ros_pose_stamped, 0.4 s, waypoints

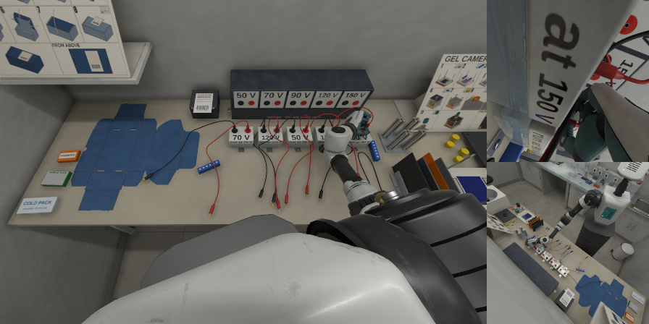R 373 -674 75, -31 -89 -33, 94 -35 7, 0, tips 16 37 106, 18 56 110, 7 45 62, -10 44 56, -22 42 51. Base. Head -20 60. Camera 53 -27 714, 46 -17 -87, -34 -94 0
pose: {position: {x: 0.3731, y: -0.6739, z: 0.0747}, orientation: {x: 0.681, y: 0.449, z: -0.459, w: 0.352}}
gripper: {position: 0.0000}
thumb: {thumb_x: 0.0164, thumb_y: 0.0374, thumb_z: 0.1059}
index: {index_x: 0.0184, index_y: 0.0564, index_z: 0.1097}
middle: {middle_x: 0.0067, middle_y: 0.0451, middle_z: 0.0623}
ring: {ring_x: -0.0103, ring_y: 0.0437, ring_z: 0.0555}
little: {little_x: -0.0224, little_y: 0.0419, little_z: 0.0507}
base: {forward: 0.0000, left: 0.0000, turn_left: 0.000}
head: {pan: -0.350, tilt: 1.051}

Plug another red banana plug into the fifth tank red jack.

pose: {position: {x: 0.3725, y: -0.6721, z: 0.0576}, orientation: {x: 0.695, y: 0.427, z: -0.433, w: 0.383}}
thumb: {thumb_x: 0.0232, thumb_y: 0.0662, thumb_z: 0.0815}
index: {index_x: 0.0265, index_y: 0.0249, index_z: 0.0805}
middle: {middle_x: 0.0066, middle_y: 0.0460, middle_z: 0.0615}
ring: {ring_x: -0.0106, ring_y: 0.0436, ring_z: 0.0549}
little: {little_x: -0.0221, little_y: 0.0419, little_z: 0.0509}
base: {forward: -0.0001, left: -0.0001, turn_left: 0.000}
head: {pan: -0.346, tilt: 1.048}
